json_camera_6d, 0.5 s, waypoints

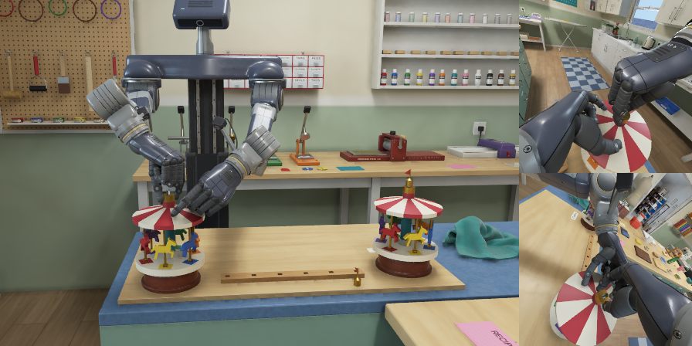R -198 47 1005, 3 98 21, 98 2 -20, 1, tips 2 35 124, 28 58 126, 7 44 70, -10 40 62, -21 41 56. L -169 74 1008, -75 63 19, 7 -21 98, 43, tips 19 -7 125, 18 -86 126, 6 -44 70, -10 -41 62, -21 -40 56. Base. Camera 470, 1 -98 -21
{"right": {"position": [-0.198, 0.047, 1.005], "rotation": [0.204, -0.206, 0.957, 0.979, 0.018, -0.205], "gripper": 0.001, "thumb": [0.002, 0.035, 0.124], "index": [0.028, 0.058, 0.126], "middle": [0.007, 0.044, 0.070], "ring": [-0.010, 0.040, 0.062], "little": [-0.021, 0.041, 0.056]}, "left": {"position": [-0.169, 0.074, 1.008], "rotation": [-0.652, -0.751, -0.108, 0.075, -0.206, 0.976], "gripper": 0.043, "thumb": [0.019, -0.007, 0.125], "index": [0.018, -0.086, 0.126], "middle": [0.006, -0.044, 0.070], "ring": [-0.010, -0.041, 0.062], "little": [-0.021, -0.040, 0.056]}, "base": [0.000, 0.000, 0.000]}

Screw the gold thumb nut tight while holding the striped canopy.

{"right": {"position": [-0.198, 0.049, 1.004], "rotation": [0.205, -0.207, 0.957, 0.978, 0.019, -0.206], "gripper": 0.000, "thumb": [0.019, 0.042, 0.120], "index": [0.018, 0.051, 0.122], "middle": [0.007, 0.044, 0.069], "ring": [-0.010, 0.041, 0.062], "little": [-0.021, 0.041, 0.056]}, "left": {"position": [-0.171, 0.086, 1.013], "rotation": [-0.661, -0.741, -0.119, 0.078, -0.226, 0.971], "gripper": 0.039, "thumb": [0.016, -0.009, 0.125], "index": [0.015, -0.084, 0.126], "middle": [0.006, -0.044, 0.070], "ring": [-0.010, -0.041, 0.062], "little": [-0.021, -0.040, 0.056]}, "base": [0.000, 0.000, 0.000]}
